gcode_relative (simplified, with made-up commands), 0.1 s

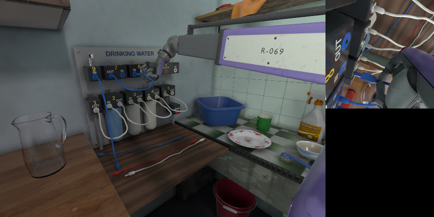R 797 17 395, 30 95 -12, -12 -9 -99, 0, tips 17 40 103, 19 55 104, 7 32 70, -8 29 64, -17 31 56. Base. Camera 128 370 462, 77 -56 -31, -60 -80 -3

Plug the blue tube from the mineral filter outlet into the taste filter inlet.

G4 P0
